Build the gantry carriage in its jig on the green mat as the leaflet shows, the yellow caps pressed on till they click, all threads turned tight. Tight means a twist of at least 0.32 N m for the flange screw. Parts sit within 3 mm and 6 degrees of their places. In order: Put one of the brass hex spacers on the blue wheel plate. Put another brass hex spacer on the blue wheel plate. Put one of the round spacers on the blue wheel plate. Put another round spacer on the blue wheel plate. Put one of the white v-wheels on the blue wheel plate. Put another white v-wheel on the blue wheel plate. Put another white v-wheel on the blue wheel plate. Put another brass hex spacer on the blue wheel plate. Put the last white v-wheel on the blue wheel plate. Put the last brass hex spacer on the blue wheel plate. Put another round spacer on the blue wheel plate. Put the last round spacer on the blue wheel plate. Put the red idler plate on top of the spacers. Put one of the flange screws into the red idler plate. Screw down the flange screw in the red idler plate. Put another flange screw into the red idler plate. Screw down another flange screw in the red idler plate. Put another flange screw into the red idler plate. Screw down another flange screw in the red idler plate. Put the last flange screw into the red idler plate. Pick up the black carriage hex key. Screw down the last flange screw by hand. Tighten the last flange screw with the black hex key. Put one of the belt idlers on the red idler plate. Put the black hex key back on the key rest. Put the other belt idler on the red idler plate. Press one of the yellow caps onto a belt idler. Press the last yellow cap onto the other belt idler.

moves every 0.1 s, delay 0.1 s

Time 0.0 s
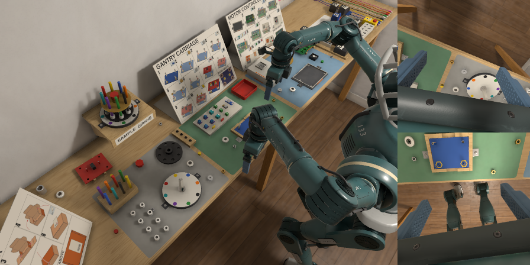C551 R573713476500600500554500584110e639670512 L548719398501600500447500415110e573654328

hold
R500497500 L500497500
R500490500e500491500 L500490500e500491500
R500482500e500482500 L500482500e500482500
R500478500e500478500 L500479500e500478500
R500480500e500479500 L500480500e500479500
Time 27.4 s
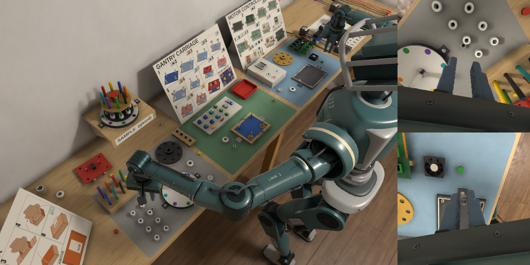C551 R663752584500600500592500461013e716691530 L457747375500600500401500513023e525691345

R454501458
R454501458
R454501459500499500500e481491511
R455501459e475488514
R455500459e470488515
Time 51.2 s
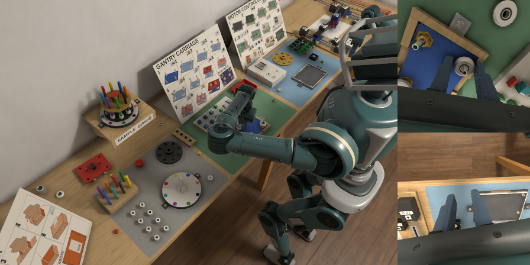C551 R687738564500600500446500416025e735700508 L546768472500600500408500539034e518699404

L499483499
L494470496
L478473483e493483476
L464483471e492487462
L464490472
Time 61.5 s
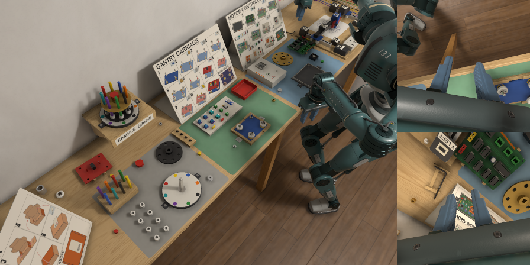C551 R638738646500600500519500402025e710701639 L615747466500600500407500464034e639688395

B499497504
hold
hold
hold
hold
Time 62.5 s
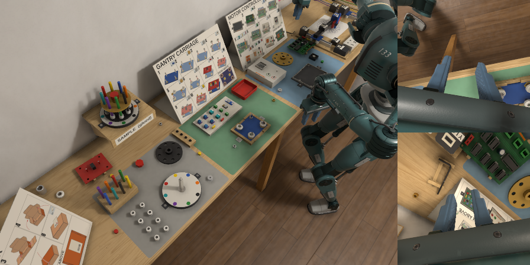C551 R635740651493600498518500402025e712702639 L616746461500600500407500463039e643688392

R489516546497505520500e508514495 L499495446500501500500
R488517547498505520500e504513496 L499494441500502500500
R485518546499505518500e497510499 L498494439
R482519543499505516500e489507502 L499494439499501499500
R480519533500503511500e484501504 L499494439499502499500
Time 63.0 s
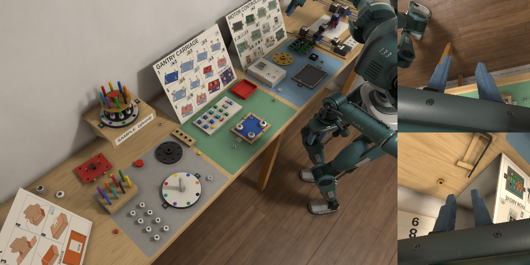C551 R629749675460591496509499400025e714708637 L616744432500600501406500465039e667689377

R480516522501502506500e480498506 L498495439499502500500
R487509510 L499495439499502500500
R495502503 L499494440
L499495440499501500500
R500500500500500500500 L499495439499502500500
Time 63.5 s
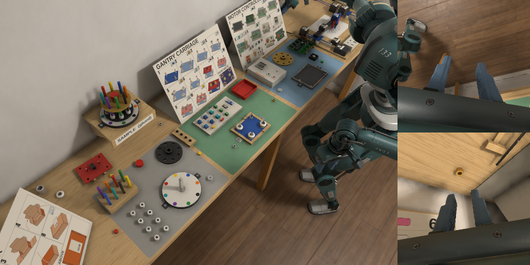C551 R622756686450587497506500400025e707707639 L615740395500600501405500468039e687691373

L499494439499502499500
L499494440
L498494440500502500500
L498495442
L498496452499501500500
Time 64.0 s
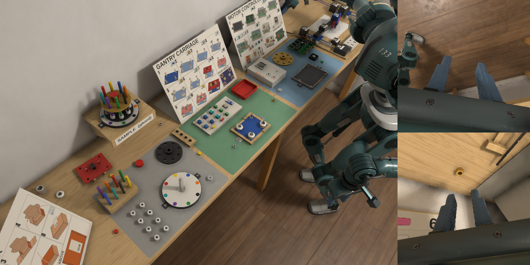C551 R622756686450587497506500400025e707707639 L615737361500600501404500472039e687691373

L499497464
R500500500 L498497476499501500500
L498498484499501500500
L499499491
hold
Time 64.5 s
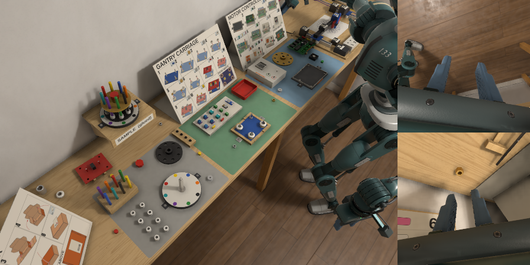C551 R622756686450587497506500400025e707707639 L615735346500600501404500473039e683690373

hold
hold
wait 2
L499500500
hold
hold
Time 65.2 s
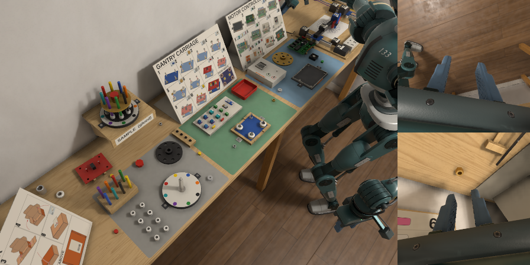C551 R622756686450587497506500400025e707707639 L615735345500600500404500473039e683690373

hold
R499514501500496500500
R497528502500492500500
R494531502500494500500
R490528500500497500500
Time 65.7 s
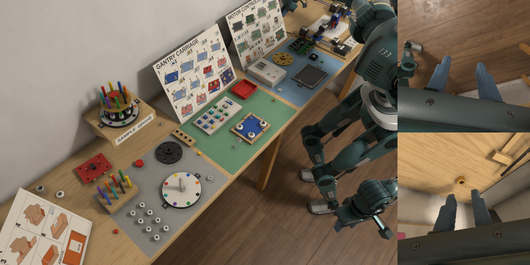C551 R621764686451587493513500401025e704707640 L615735345500600500404500473039e683690373

R490522499e487500501 L500501500
R492515499e491503500
R496508499e494501501
hold
hold
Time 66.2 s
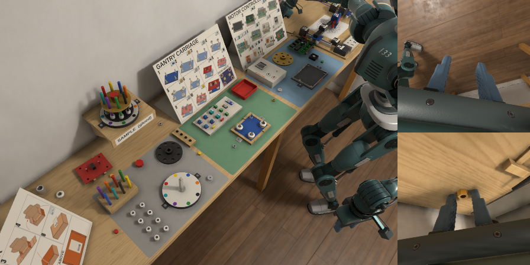C551 R617772686451587493514500401024e698707640 L615736345500600500404500473039e683690373

hold
R499502500500500500476
hold
R500502498
hold
R502501499
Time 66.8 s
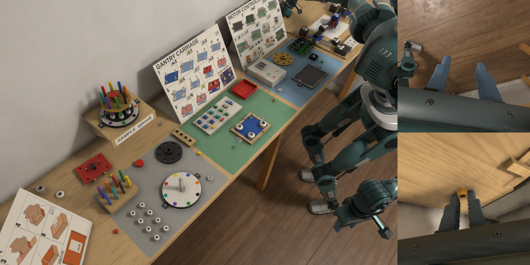C551 R617772686451587493514501401013e698707640 L615736345500600500404500473039e683690373

R507491499
R513480498499500500500
R516471487
R517467475e535508491
R518464467e537509488
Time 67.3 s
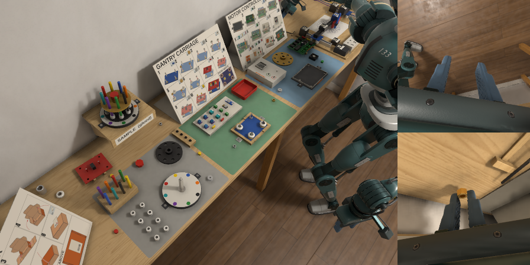C551 R622763682450587493514500401013e710709638 L614736345500600500404500473039e683690373

R518464462e535506487
R516465458500501499500e529503488
R511469455500503497500e522501490
R500481452500508493500e509495497
R489494449500513490500e495489505
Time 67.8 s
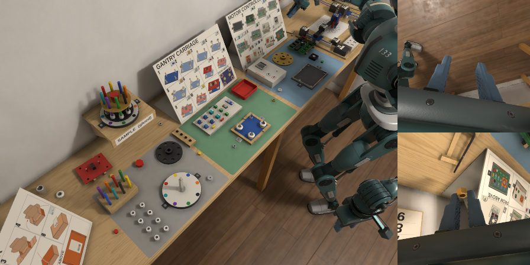C551 R630745662451587495512501401013e723710633 L615735345500600500404500473039e683690373

R482500448499515489500e481484512
R481501448498516488500e470482516 Le500498501
R481501448498517488500e459483516
R481501448498517488500e451482515
R481500448497517489500
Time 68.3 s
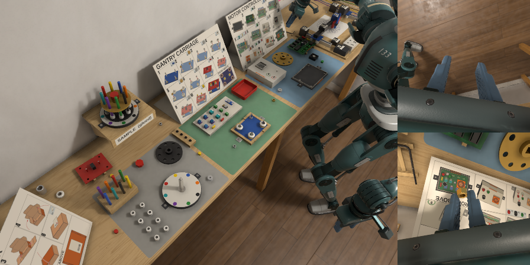C551 R622744633471596505483500401013e712702639 L614735345500600500404500473039e683689373

R482501447495517489500
R482500446495517489500
R482501448495517489500
R486505459495515492500
R490508471495511494500
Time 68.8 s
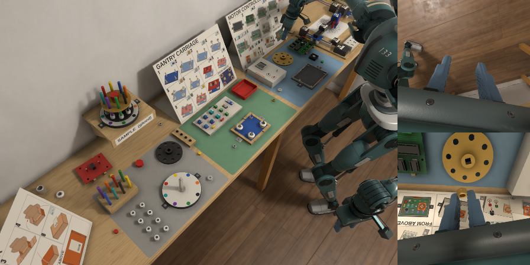C551 R611745602496600503451501413013e675688640 L614736345500600500404500473039e683689373

R495506485497506497500
hold
hold
hold
hold
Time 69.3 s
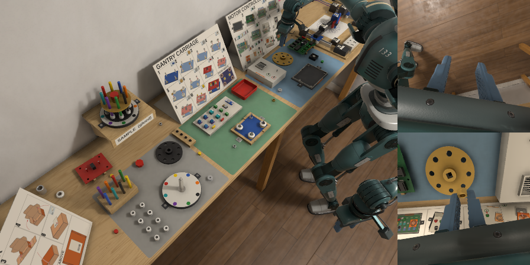C551 R609747596500600500444500417013e671688639 L614736345500600500404500473039e683689373

hold
hold
R499499500
hold
R500500500
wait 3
B500502499
B501504497
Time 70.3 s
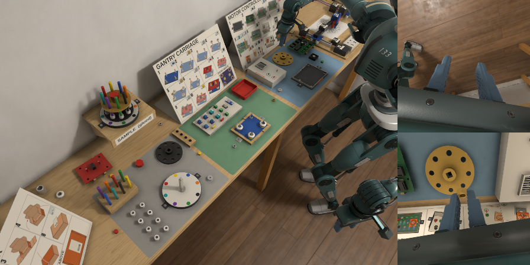C551 R609747596500600500444500417013e671688639 L614736345500600500404500473039e683689373

B501506495
B502507493
B502509492
B502511491
B503513489
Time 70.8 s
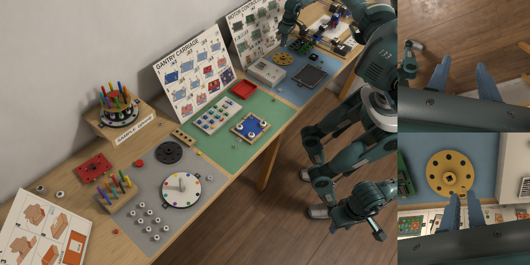C551 R611747594500600500442500419013e674688636 L609736343500600500403500476039e678689369

B503514488
B503516486
B504518485
B505519483
B505521482
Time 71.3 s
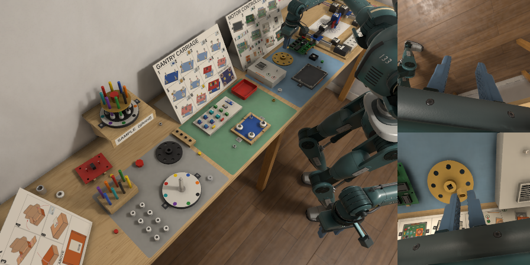C551 R613747590500600500438500422013e678688630 L600736339500600500402500480039e671689363

B505522481
B505524479
B506525478
B506527477
B506528476
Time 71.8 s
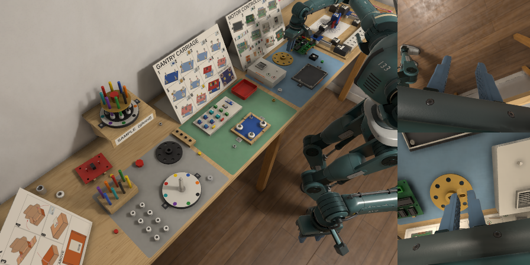C551 R617747584500600500432500427013e684688619 L583736335500600500401500488039e657689354

B507530475
B507531474
B507532472
B508532471
B508533471
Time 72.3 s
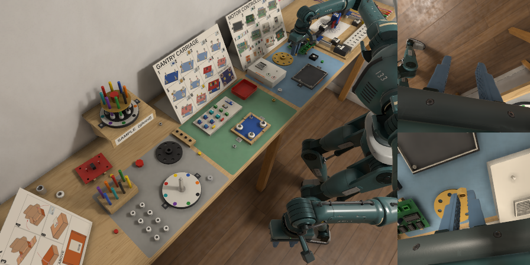C551 R622747575500600500424500435013e693688600 L560736331500600500400500500039e634689340

B508535471
B508536470
B509536468
B509537468
B509537468
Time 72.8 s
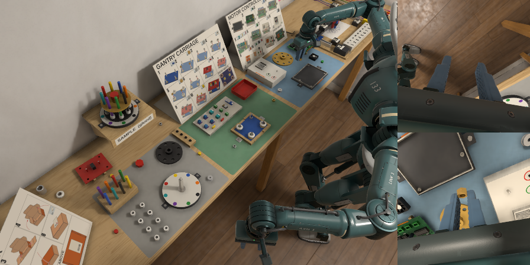C551 R626747565500600500417500444013e699688585 L538736330500600500401500510039e614689332

B509538467
B509539466
B509539466
B510539466
B510539466
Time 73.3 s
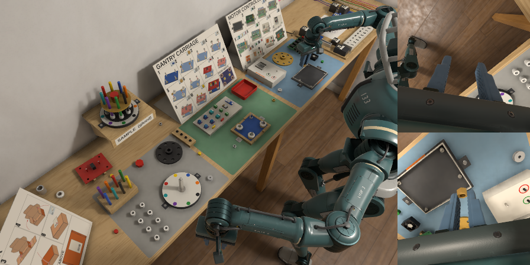C551 R629747553500600500410500456013e704688559 L508736332500600500403500525039e582689323

B509539466
B509539466
B509540466
B510540466
B510539466
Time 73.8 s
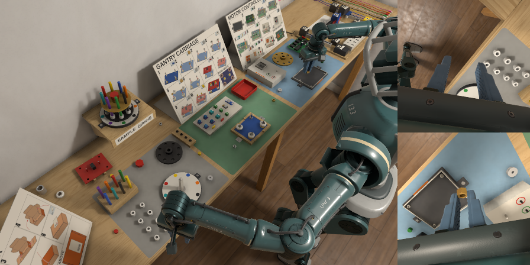C551 R630747540500600500405500469013e705688537 L481736338500600500407500537039e553689319

B509539466
B509538467
B509538468
B509537468
B509537468
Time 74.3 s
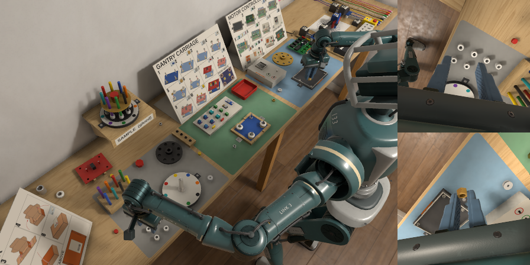C551 R630747528500600500402500481013e704688515 L456736347500600500413500549039e524689319

B508536468
B508535469
B508534471
B508534472
B508533472
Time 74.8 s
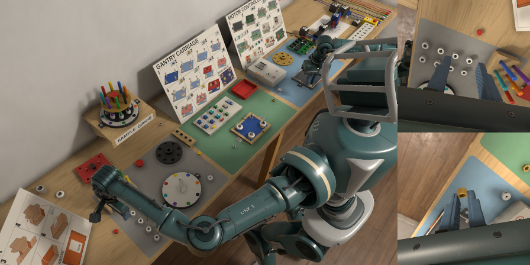C551 R628747518500600500400500493013e700688496 L434736358500600500419500559039e499689322

B507531472
B507530474
B507529475
B506528476
B506526477
